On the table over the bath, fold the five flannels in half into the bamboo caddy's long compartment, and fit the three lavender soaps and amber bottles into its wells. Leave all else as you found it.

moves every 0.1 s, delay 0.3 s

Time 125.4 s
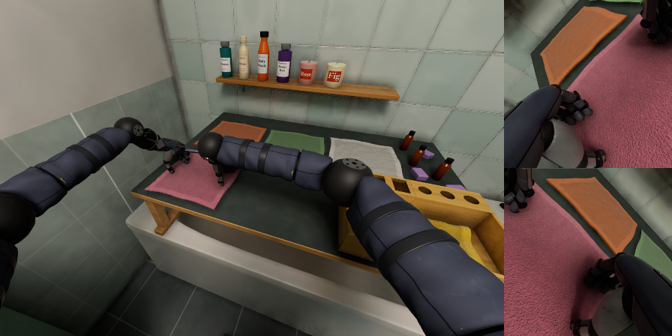C538 R479611378500600502513498599052t515514624i521580625m504580625r487580621l472582609e550563319 L434610393501600502449502414052t514486625i520420625m504420625r487419621l472417609e398565297 E497539

Rt501512499i500494500m500497500l500496500 Lt501488498i500506499m500503499
Rt501513498i500494499m500496499r500498500l500498500 Li500506499m500503499
Rt502517497i500493499m500495499r500497500l500498500 Lt501486498i500508499m500505499r500502500l500502500
Rt501514498m500495499r500497500l500497500 Lt501491499r500503500l500503500
Rt501507500i500497500m500496500r500497500l500497500 L499504500t500495500i500504500m500504500r500504500l500504500
R501504501t500501500r500496500l500496500 L499504500t500499500r500504500l501504500
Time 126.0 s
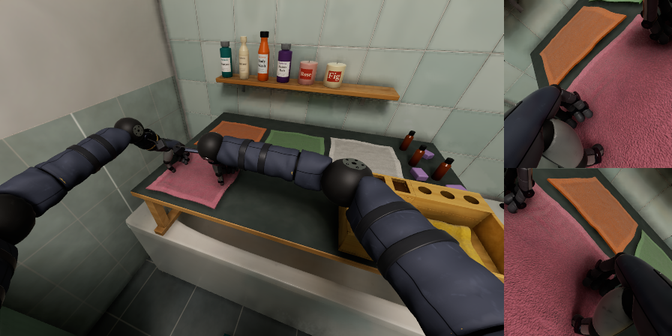C538 R479611378500600502512498599039t515521623i521574625m504577625r487574621l472576609e550563318 L434611393501600502448502414038t515477623i520425625m504422624r487426621l472423609e398565297 E497539

Rt500499500m500497500r500496500l500496500 Lt500501501m500503501r500503500
Rt500498501 Lt500502500r500502500l500502500
Ri500500501r500499500l500499500 Lt500503500i501501500m500502500
Rt500496501i500502500m500499500r500503500l500503500 Lt500504501i501499501m500501500r500498500l500498500
R501505500t499494501i500503500r500506500l500506500 L499505500t500506501i500498500m500499500r500494500l500495500
Rt499493501m499500500r500506500l500506500 Lt499507501i500497500r500494500l500494500
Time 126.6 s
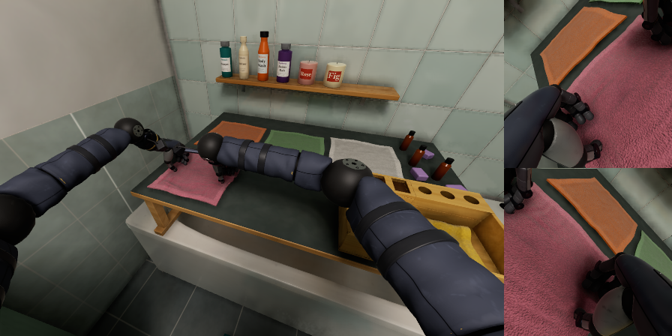C539 R479611378500600503512497599032t516526623i521571625m504574625r487569621l472571609e550563318 L434611393501600503448503414032t515474623i521428625m504426625r487431621l472429609e398565297 E497539

Rt499492501i500503500 Lt499508501
Rt499490502i500503501 Lt499509501i500496500
Rt499491502i500500501m500498501r500499500l500498500 Lt499506502i500499501m500501501r500501500l500501500
Rr500498500
Rt499498500m501500500r500494500l500494500 Lt500501500r500506500l500506500
Rt500506499i500495499m500498499r500494500l500494500 Lt500492498i500504499m500503499r500506500l500506500
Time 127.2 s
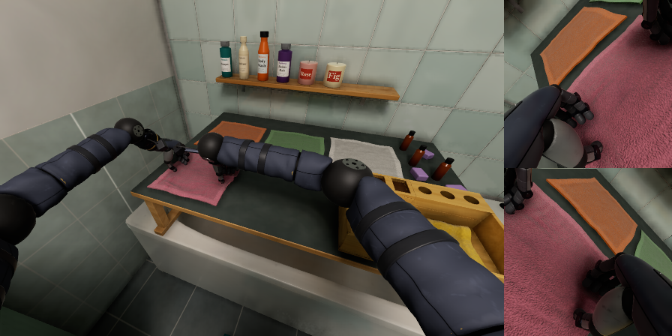C538 R479611378500600503513497599034t516525624i521574625m504574625r487575621l472577609e550563318 L434611394501600503448503414034t515476624i521427625m504426625r487425621l472423609e398565297 E497539

Rt500512497i499492498m500496498 Lt501485496i500508498m500505498r500505500l500505500
Rt501518496i499489498m500494499 Lt501482495i500510498m500507498
Rt502524492i499488497m500493498r500499500 Lt502478493i500512497m500508498
Rt502521493i500490498m500493499r500498500l500498500 Li500510498m500508499r500502500l500502500
Ri500491498m500493499r500496500l500497500 Lt501489497i500510498m500508499r500503500l500503500
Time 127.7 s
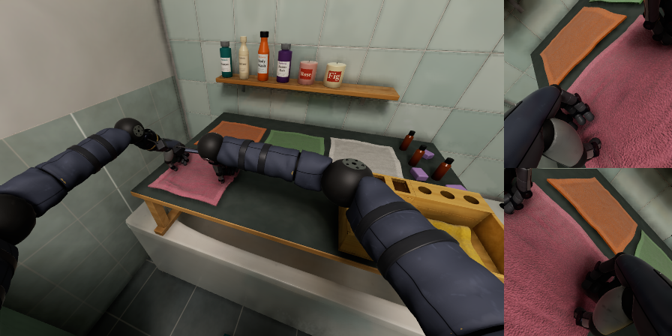C538 R479611378500600503512497599023t516532623i521567624m504571624r487568621l472570609e550563319 L434611394501600503448503414018t516464621i521432624m504429624r487432621l472430609e398565297 E497539

R500504499t500506498l500496500 Lt501495499r500504500l500504500
Rt500507498m500494499r500497500l500496500 L498505499t501495499i500509498m500506499r500504500l501504500
R500505499t500506498r500497500 L498505499t500497499r500504500l501504500
Rt500504499l500498500 Lt500499500i499506498r500503500l500503500
Rt500502500i500494499m500497500r500498500 L498506499t499502501i499505499r500502500l500502500
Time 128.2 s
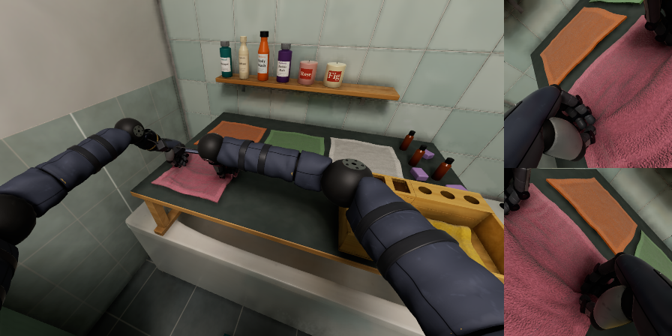C539 R479611378500600503513497599005t517545619i521563624m504566624r488564621l472566609e550563318 L434611394501600503448503414002t517453619i521437624m504435624r487436621l472434609e398565297 E497539

Rt500505498i500492498m500496499l500499500 Lt500501501m501504500
Rr500498500l500499500 Li500506499r500501500l500501500
Rt501512495i499488497m500494499l500499500 Lt501493497i500510497m501505498
R500505499t501513494i499487496m500494498 Lt501491497i500510497m500506498r500501500l500501500
Rt502516493i500485496m500493498l500499500 Lt501486493i499514495m500508497r500501500l500501500
Rt502517492i500484495m500493498r500498500l500498500 Lt501485492i499515495r500501500l500501500
Lt502484492m500509497r500501500l500501500
Rt502518491i499483494m500493497r500498500l500498500 Lr500501500
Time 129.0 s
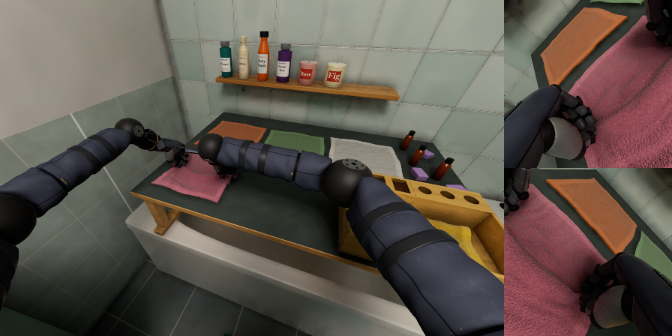C538 R479611378500600504513496599002t517546620i521563625m504562624r488560622l472562609e550563318 L435611394501600503448503414000t517453619i521438624m504437625r488441621l472439609e398565297 E497539

Rm501492497 Li500516495r500502500l500501500
Lt502484492m501509497l500502500
Rr500499500l500499500 Lm501510497
Ri499482494 Lt502483492i499517494r500501500
Lt501483491r500501500l500501500
Rr500499500 Lm501511497r500502500l500501500
Rt502519490 L498506498t502482490i499518493m501511496l500501500
Ll500501500
hold
Rl500499500 Lt501485492m500511496r500501500l500501500
Rm500492497r500499500 Lt501484492
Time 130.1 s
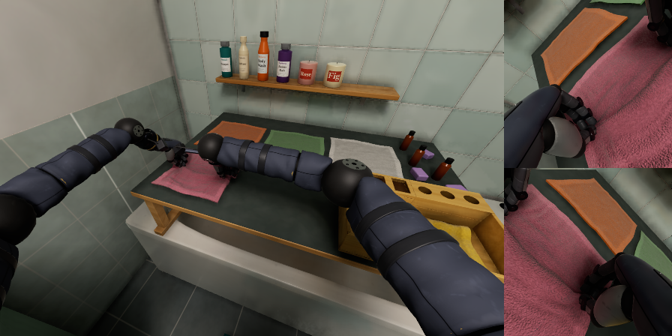C538 R479611378500600504513496599001t517546620i521563625m505561624r488557622l472559609e550563318 L434611394501600503449504414000t517451620i522439625m504438626r487445622l472442609e398565297 E497539

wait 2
Lt501484491i498515494m500511496r500501500l500501500
L497506500
R500504499
R500503499i500481494 L496504500
R500501500 L496502500t502484491
R500498500499500499500t502520490 L496499500m501510496
R500495499m500492497r500499500l500499500 L497495500i499516494r500501500l500501500
R500492499i498482493m500492497 L497492500
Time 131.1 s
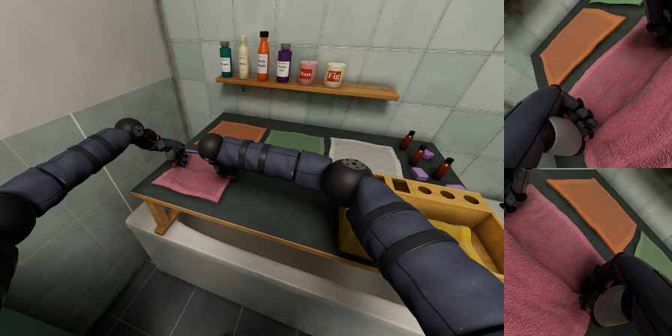C539 R479611378500600503513497599000t517546621i521562625m504561625r488557622l472558609e550563318 L434611393501600503448503415000t515447618i521443625m504444624r487446622l472444609e398565297 E497539

R501489500t502521489i498481493r500499500 L499489500
R501488500m500492497r500499500l500499500 L500488500t503485492m501506498
R501488500 L501488500500500501500t500512506i498501501m500500502r500502500l501503500
R500492500499500499500t502522489m500492497r500499500 L500492500t500510506i498503501m500502502r500505500l501506500
Lt499507505i498506500m500504501r500505500
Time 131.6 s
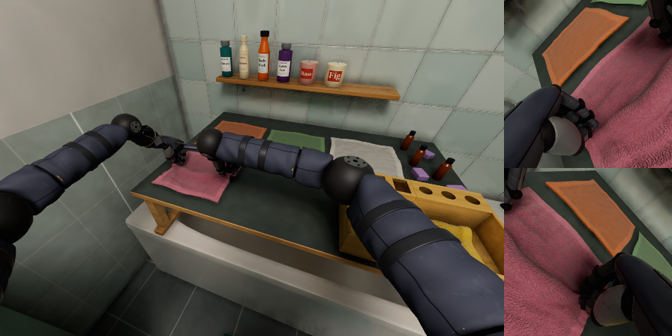C539 R479607378501600502512497599000t517546621i521562626m504560625r488555622l472557609e550561318 L434607393501600502449502414000t515447618i523444625m504446624r488447622l472445609e398563297 E497539

R500500500500500500500i498480492m501491496 Lt500499500i499506498m500502499r500499500l500499500
Rr500499500l501499500 Lt502484493i499513495m500506497r500498500
R500500500 Lt501493498i499507498m500503499
Rl500499500 Lt501498500i499505499m500502500
Lr500499500
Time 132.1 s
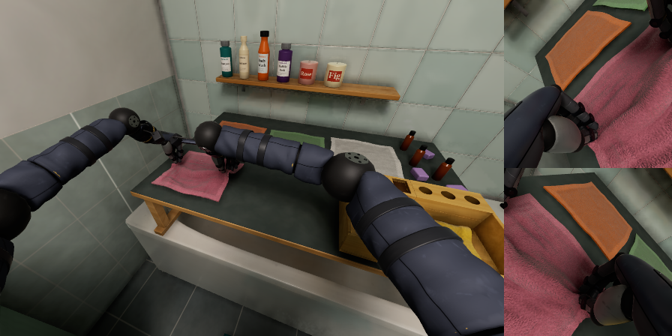C539 R479604378502600502512498599000t516546621i520562626m504559625r488554622l472557609e550559318 L434604393500600502449502414000t515455624i521446626m504448625r487450622l473449609e398562297 E497539

Lt500505500i500496500m500494500r499493501l499493501
L501500500t501518501i501482501m500484501r499482501l498483502
Lt500529500i501474500m499471500r500472501l498474500
L501500500t500528500i500477499m500477500r501480499l501479499
L501500500i499486498m501485499l501487499
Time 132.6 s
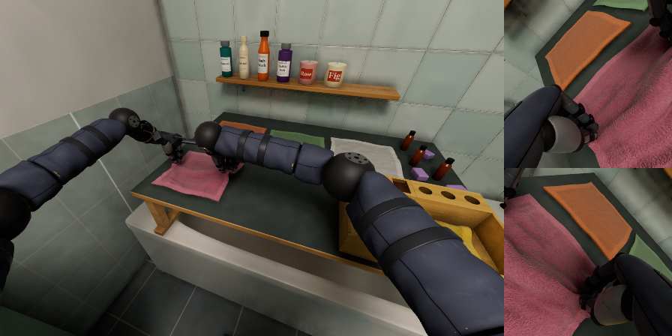C539 R479604378501600502512498599000t516546621i520562626m505559625r488554622l472555609e549559318 L434604393500600502449502414000t514458624i521445626m504446626r487445622l472443610e398562297 E497539

L501500500i499494499m501494499r500493499l502492499
L502500501
Lr500496500l501498499
hold
L501500500499500500500
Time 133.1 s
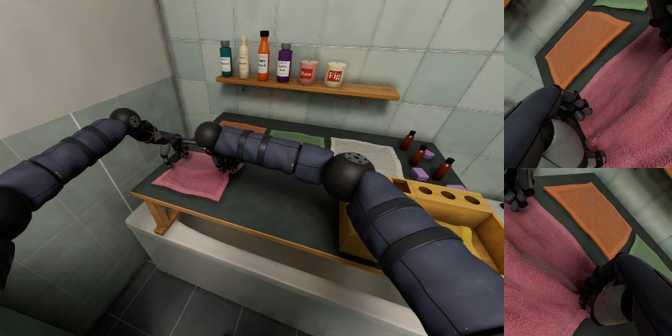C539 R479604378501600502512498599000t516546621i520562626m505559625r488554622l472555609e549560318 L434604393500600502449502414056t515489625i521417625m504418625r487419622l472416610e398562297 E497539

hold
hold
L502500500
hold
hold
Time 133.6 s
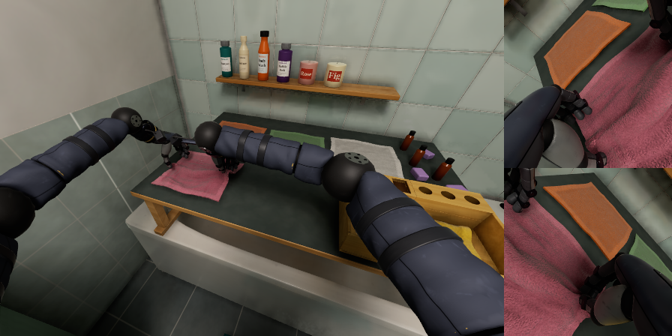C539 R479604378501600502512498599000t516546621i520562626m505559625r488554622l472555609e549559318 L435604394500600501449501414058t515490625i521417625m504417625r487417622l472415609e399562298 E497539

L501500500
L501501500
hold
L500502500
L500503500
L500504500
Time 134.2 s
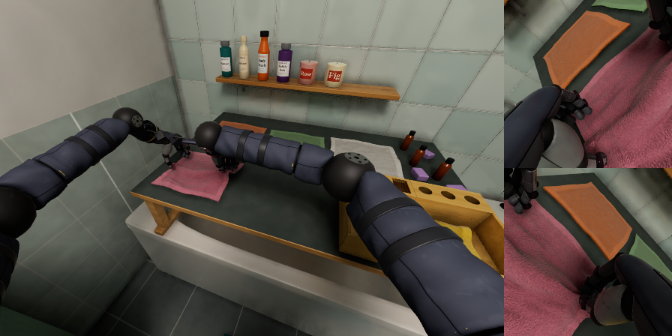C539 R479604378501600502512498599000t516546621i520562626m505559625r488554622l472555609e549559318 L435605394500600501449501414058t515490625i521417625m504417625r487417622l472415609e399562298 E497539

L500505500
L501505500
L501504500
L500504500
L500504500
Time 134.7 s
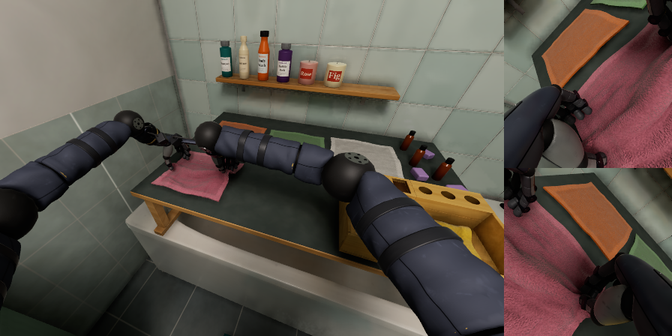C539 R479604378501600502512498599000t516546621i520562626m505559625r488554622l472555609e549559318 L435607394500600501449501414058t515490625i521417625m504417625r487417622l472415609e399563298 E497539

L500503500
L500502500
hold
hold
hold
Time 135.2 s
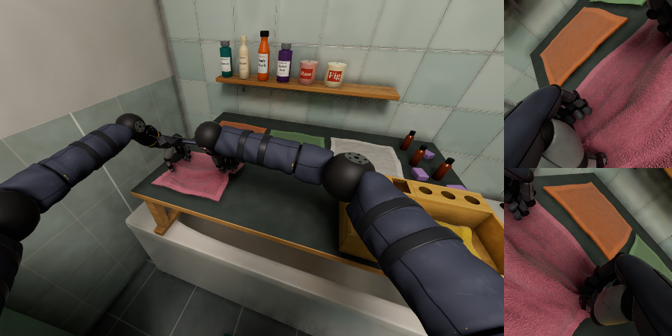C539 R479604378501600502512498599000t516546621i520562626m505559625r488554622l472555609e549559318 L435609394500600501448501414058t515490625i521417625m504417625r487417622l472415609e400564298 E497539

L500501499
L500503499
L500504500
L500503500
L500503500
L500504500
hold
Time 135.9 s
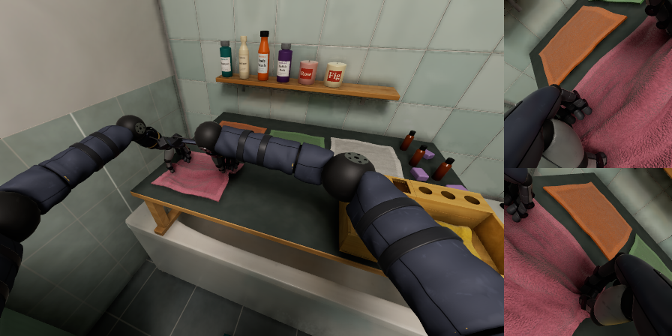C539 R479604378501600502512498599000t516546621i520562626m505559625r488554622l472555609e550560318 L435610394500600501449501414058t515490625i521417625m504417625r487417622l472415609e400565298 E497539

L500504500
hold
L500505500t501499500m500499501
Lt501499499
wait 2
Lt501497500i500502500m500501500r500502500l500502500
Lt501494501r500506500l500506500
Lt501489500i500505500m500503500r500506500
L500505500
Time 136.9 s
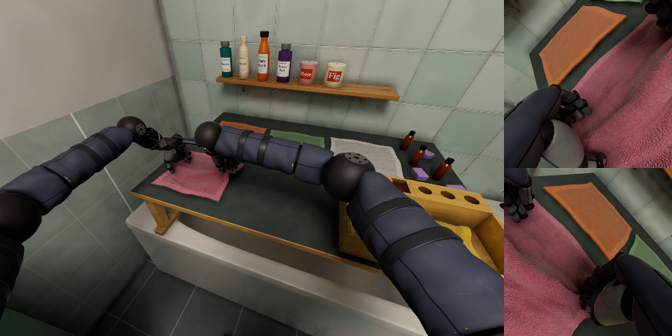C539 R479604378501600502512498599000t516546621i520562626m505559625r488554622l472555609e549560319 L435611394500600502449501414058t515490624i521417625m504418625r487417622l472415609e400565298 E497539

Lt501487499i500505499m500504499
Lt501483498i500508499m500506499r500502500l500502500
Lt501483498i500509499m500506499r500503500l500503500
Lt501485498m500506500r500504500l500504500
Lt501491499i500506500m500506500r500505500l500505500
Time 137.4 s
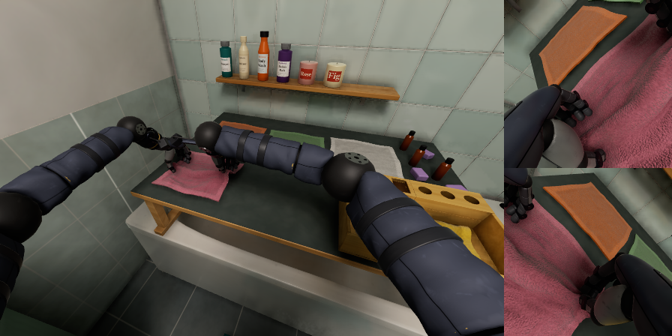C539 R479604378501600502512498599000t516546621i520562626m505559625r488554622l472555609e549560319 L435611394500600501449501414047t515483624i521422625m504420625r487423622l472421609e400565298 E497539

L500505500t500497500i500504500r500505500l500505500
Lr500504500l500504500
R500500500 L499506499t500501500i500502500r500501500l500501500
L499506499499500500500t500506501i500501500m500502500r500497500l500497500
Lt500507501
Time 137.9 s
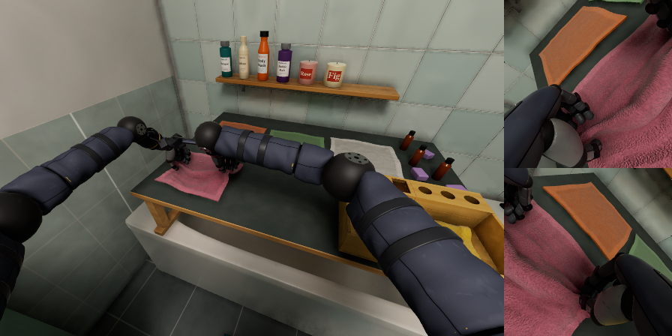C539 R479604378501600502512498599000t516546621i520562626m505559625r488554622l472555609e549560318 L435611394500600502449502414032t515473623i521427625m504426625r487430622l472428609e400565298 E497539

Lt500504501i500502500m500503500r500499500l500499500
Lt500499500m500501500r500503500l500503500
L498505498t501493499i500504500m500502500
Lt501487497i500507499m500504499r500503500l500503500
Lt501486497i500509498m500505499
Lt501486496i500511498m500506499r500502500l500502500
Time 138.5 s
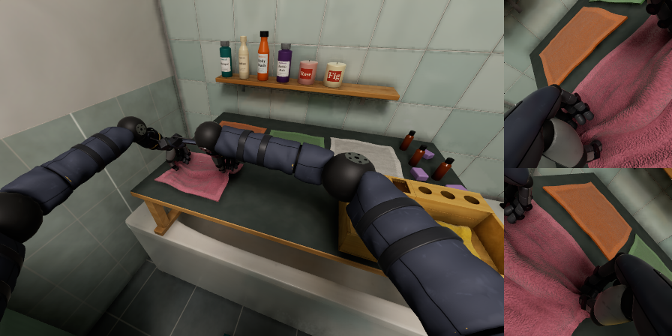C539 R479604378501600502512498599000t516546621i520562626m505559625r488554622l472555609e549560318 L435611394501600502448502414032t515473623i521427625m504426625r487430622l472428609e400565298 E497539

Lt501490497i500511498m500506499r500502500l500502500
L499505498m500506499r500503500l500503500
L498506498t500499500r500503500l500503500
Lt499502501i500504499r500503500l501503500
Lt499503502m500502500
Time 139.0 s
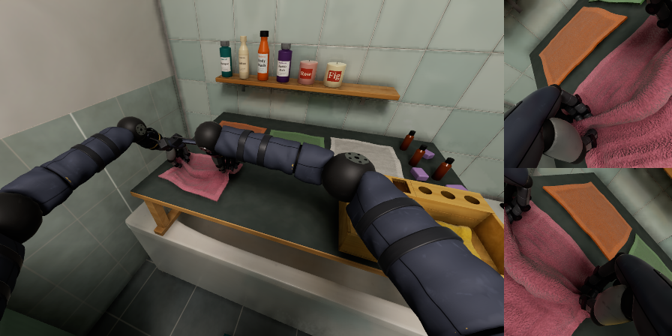C539 R479604377501600502512498599000t516546621i520562626m505559625r488554622l472555609e549560318 L435611394501600502448502414010t517457619i521434624m504430624r487433622l472431609e400565298 E497539

L498506498r500502500l500502500
Lt500499500i500505499m500503500
Lt501494498i500508499m500505500
Lt501491497i500509498m500505499r500501500l500501500
L498507498t501488495i500512497m501507498r500502500
Lt501487494i500513496m501507498r500502500l500502500
L498506498t501487494i500514496m500507499r500502500
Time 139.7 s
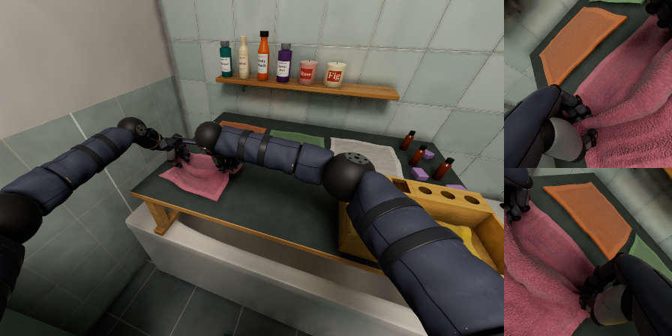C539 R479604378501600502512498599000t516546621i520562626m505559625r488554622l472555609e549560318 L436611394501600502448503414006t516456620i521436625m504434625r487437622l472435609e399566298 E497539

Lt502485493i499515496m500506499l500502500
Lt502484492i499516495m500506498r500502500
Lt502483491i499517494m500507497l500502500
Lt502482491m500507498r500502500
hold
Li500518494l500501500
Lm501507497r500501500
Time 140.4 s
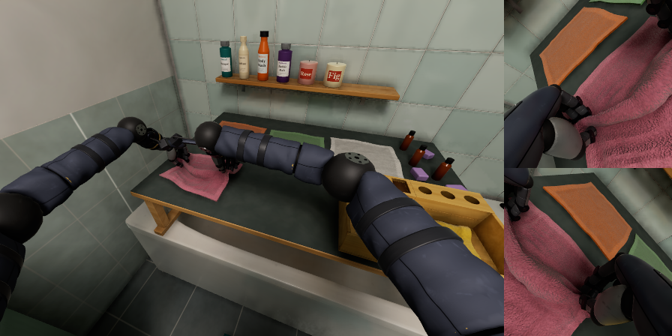C539 R479604378501600502512498599000t516546621i520562626m505559625r488554622l472555609e549560318 L436611395501600502448503414001t516454620i520437625m504439624r488442622l472439609e400566298 E497539

Lt502482491
Ll501501500
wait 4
Lm500508497
hold
Lr500501500
hold
hold
R500499500 L498506498
R500498501 L498504498
R500496501 L498502498
R500495501500501500500 L498499498499501501500t502481490
R500493500 L499496498
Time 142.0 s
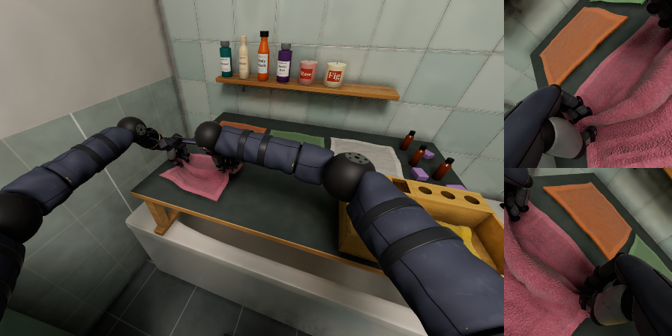C539 R479604378501600502512498599000t516546621i520562626m505559625r488554622l472555609e549559318 L435611395501600502449502414001t517453620i522437625m504439624r488443622l473441609e400565298 E497539

R500491500 L499492498499501500500i498518493l500501500
R500490500 L499489498
R500489501500500501500 L500487499
R500488501 L500487499
R501487500 L500487499
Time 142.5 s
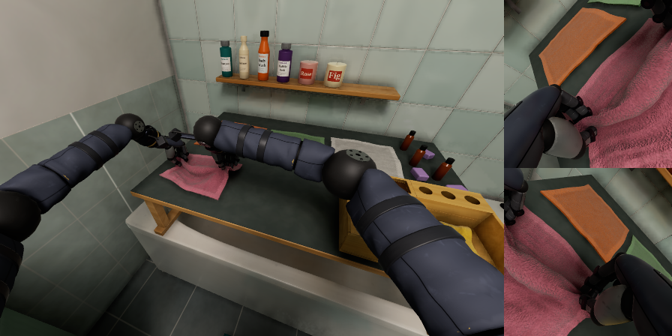C539 R479600378501600502513498599000t516546621i520562626m505559625r488554622l472555609e549557318 L435608393500600501447501415000t517454620i521437625m504440624r488444622l473442609e399564298 E497539

R501486499 L500486499
R500485499 L500484498
R501483499 L501482498499499501500
R501481499500499500500 L501481498
R502480499499498500500 L501480497500499500500
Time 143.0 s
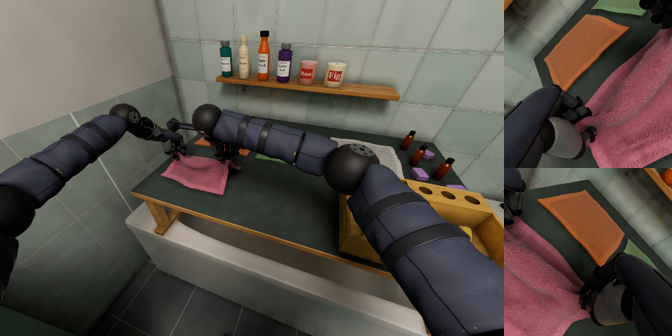C539 R479592378500600502513498599000t516546621i520562626m505559625r488554622l472555609e549554318 L435600393500600501447501415000t517454620i521437625m504440624r488444622l473442609e399561298 E497539

R502480499499498500500 L501480497500498500500
R501480498e501485499 L501480496
R502480498500499500500e502486499 L502480496499498500500e498487499
R503480499500498500500 L501480496
R502481498500498500500 L501481496500498500500
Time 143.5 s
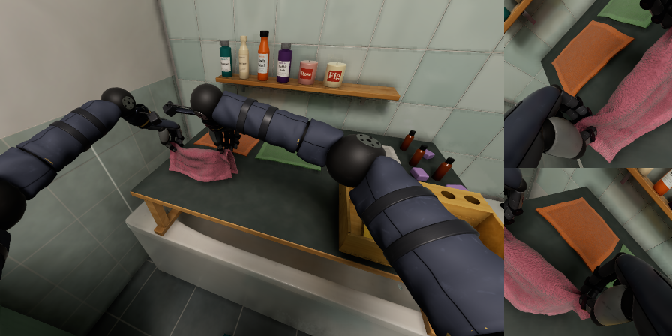C539 R480581377501600501511499599000t516546621i520562626m505559625r488554622l472555609e550548318 L436589391500600500449500414000t516454620i521437625m504440624r488444622l473442609e398556298 E497539

R503482497500498500500 L502483495500498500500
R504483497500498500500 L503483494500498500500
R506484496499498500500 L505483493500498500500
R507484495499498500500 L507484492499498500500
R509484495500498500500 L508484491499498500500
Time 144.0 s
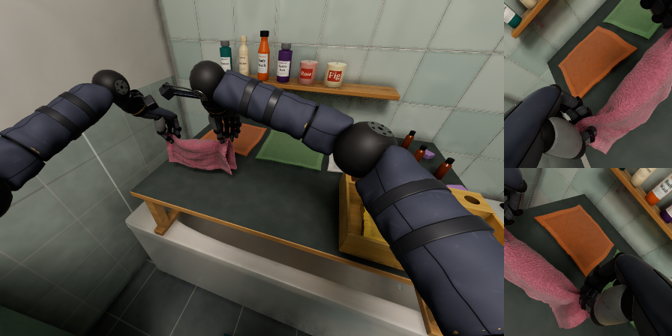C539 R482571376501600501507499600000t516546621i520562626m505559625r488554622l472555609e551543318 L436579389500600499453499412000t516454620i521437625m504440624r488444622l473442609e397550297 E497539

R511484494500497500500 L510484490500498500500
R512485492500497500500 L511485489500497500500
R513486492500497500500 L512485488500497500500
R513486492499497500500 L512485487500497501500
R514485492499497500500 L513486487500497500500
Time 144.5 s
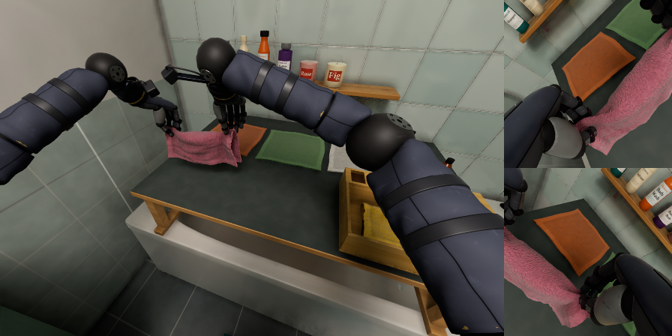C539 R487563373500600500502500600000t516546621i520562626m505559625r488554622l472555609e557540318 L441571384500600499457499410000t516454620i521437625m504440624r488444622l473442609e396547295 E497539

R514487492500498500500 L513487488499497500500
R512489492500498500500e514494498 L511489489499498500500
R509492494e511495498 L509492491500499500500
R507495496500498500500e508497499 L506494494500499500500
R503497498 L503497497
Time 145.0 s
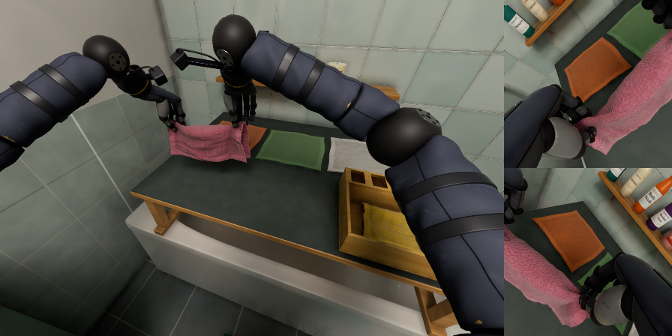C539 R494556369500600500497500600000t516546621i519562626m505559625r488554622l472555609e565537317 L448563377499600498461498408000t516454620i521437625m504440624r488444622l473442609e396543295 E497539

hold
R500500500
hold
hold
hold
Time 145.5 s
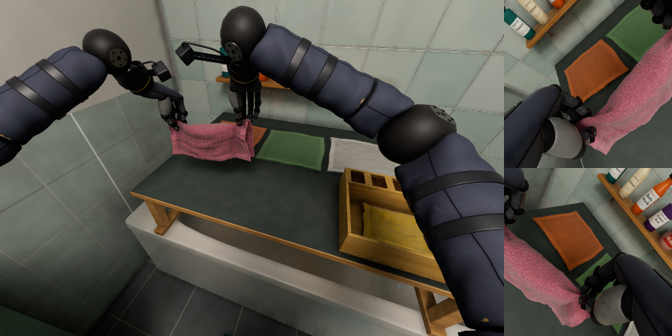C539 R496554367500600500496500600000t517546621i519562626m505559625r488554622l472555609e567536317 L450562375499600498462498407000t516454620i521437625m504440624r488444622l473442609e396542294 E497539

hold
hold
hold
hold
hold
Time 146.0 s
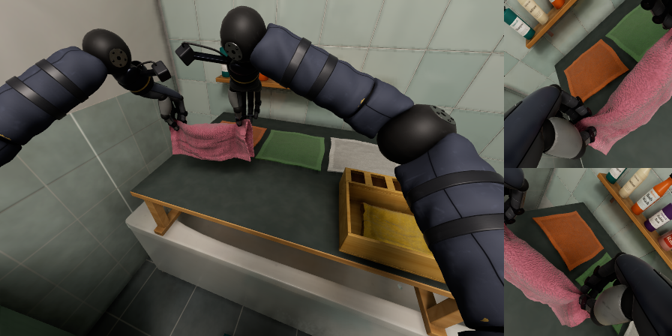C539 R496554367500600500496500600000t517546621i519562626m505559625r488554622l472555609e567536317 L449562375500600498462498407000t516454620i521437625m504440624r488444622l473442609e396542294 E497539

hold
hold
hold
hold
hold
